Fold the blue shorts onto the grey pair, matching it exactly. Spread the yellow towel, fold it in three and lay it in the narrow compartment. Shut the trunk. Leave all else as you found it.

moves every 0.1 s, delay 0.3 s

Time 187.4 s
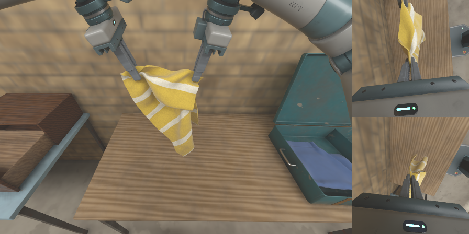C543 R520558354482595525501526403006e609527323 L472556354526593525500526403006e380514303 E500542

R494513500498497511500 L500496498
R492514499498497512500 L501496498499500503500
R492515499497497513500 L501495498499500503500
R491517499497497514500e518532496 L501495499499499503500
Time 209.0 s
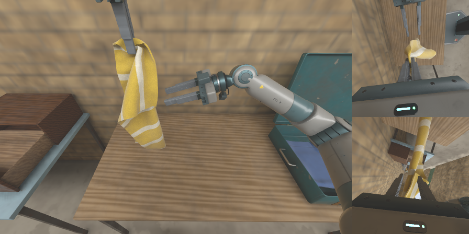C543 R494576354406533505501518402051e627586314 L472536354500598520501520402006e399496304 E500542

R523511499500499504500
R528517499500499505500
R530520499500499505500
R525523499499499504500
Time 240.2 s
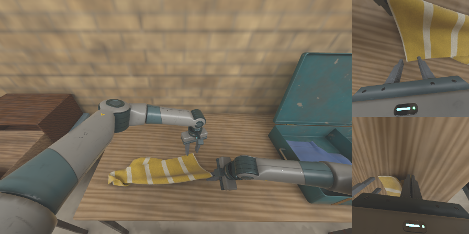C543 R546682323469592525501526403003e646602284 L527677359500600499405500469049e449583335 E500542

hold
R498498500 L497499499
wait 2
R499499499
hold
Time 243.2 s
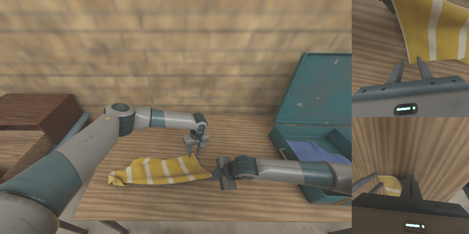C543 R545681324469592525501526403003e646602284 L530682359500600500405500469043e453587334 E500542

hold
L500499499500500500493
hold
L500500499500500500494
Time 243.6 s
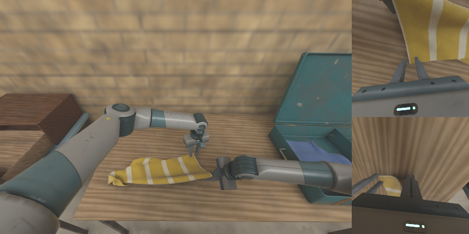C543 R545681323469592525501526403003e646602284 L530682359500600500405500469031e453587334 E500542

hold
L500501499500500500494
hold
L500499499500500500496
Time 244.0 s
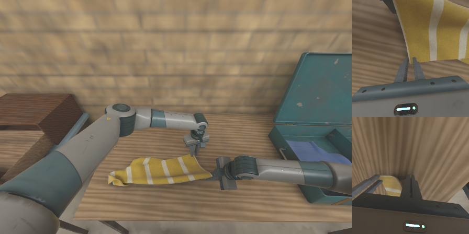C543 R545681324469592525501526403003e646602284 L530682359500600500405500469018e454587334 E500542

L500499500
L500499500500500499493
hold
hold
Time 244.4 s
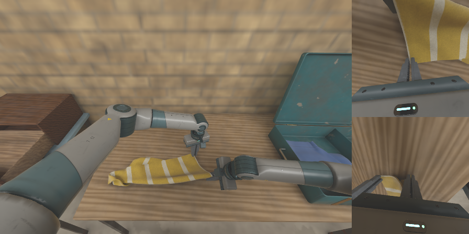C543 R545681324469592525501526403003e646602284 L531683359500600500405500469007e454587334 E500542

L500500499
L500501499
hold
L499500499
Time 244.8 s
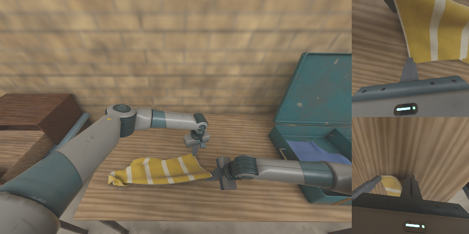C543 R545681324469592525501526403003e646602284 L531683359501600499405500469000e454588334 E500542

hold
hold
L499496499501500501500
L499493499501500501517
L498492498
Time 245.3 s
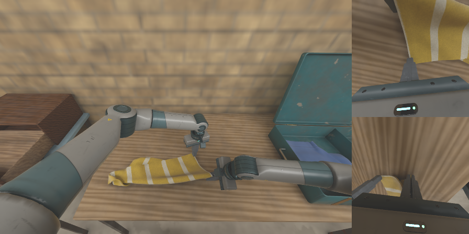C543 R545681324469592525501526403003e646602284 L531683359501600499405500469000e454588333 E500542

L498494498501500500533
L497497498
L497498498500500500517
L497498498
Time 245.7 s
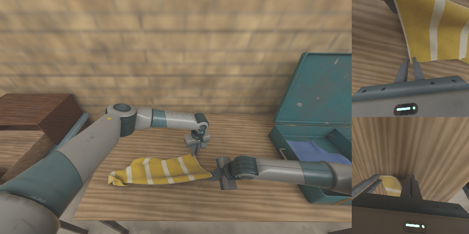C543 R545681324469592525501526403003e646602284 L531682359500600500405500469031e454587334 E500542

L497498498
L497500498
L498502499
L498505499
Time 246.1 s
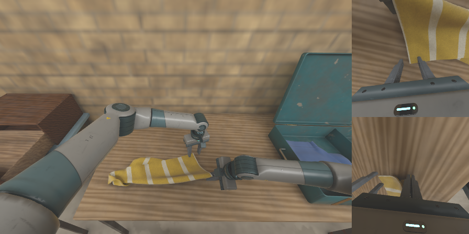C543 R545681323469592525501526403003e646602284 L530681359500600500405500469050e453586334 E500542

L499506499
L499507499
L500507499
hold
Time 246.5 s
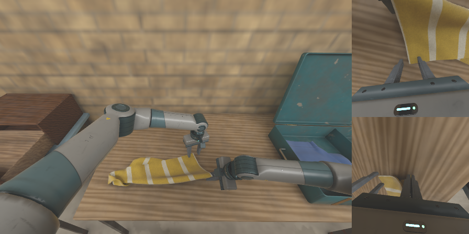C543 R545681324469592525501526403003e646602284 L530682359500600500405500469050e453587334 E500542

hold
hold
L499499499
hold
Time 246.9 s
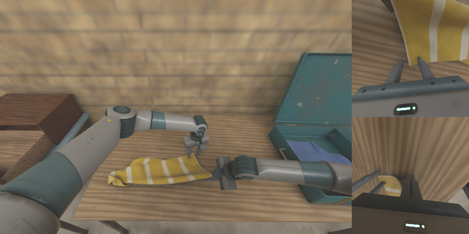C543 R545681324469592525501526403003e646602284 L530685359500600500405500469050e454589333 E500542

hold
hold
L499500499
hold
L499501499
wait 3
L499500499
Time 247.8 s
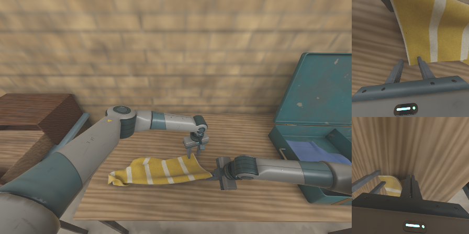C543 R545681324469592525501526403003e646602284 L530685359500600500405500469050e454589333 E500542

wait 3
L499500499500500500494
hold
L500500499
hold
L500500499500500500493
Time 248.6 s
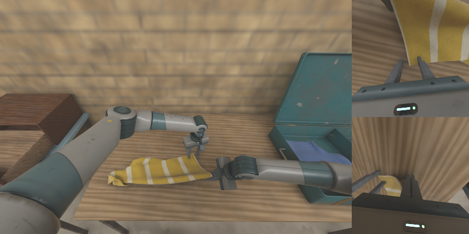C543 R545681324469592525501526403003e646602285 L530686359499600500405500469044e454589333 E500542

hold
L500500499500500499494
hold
L500500499501500499490
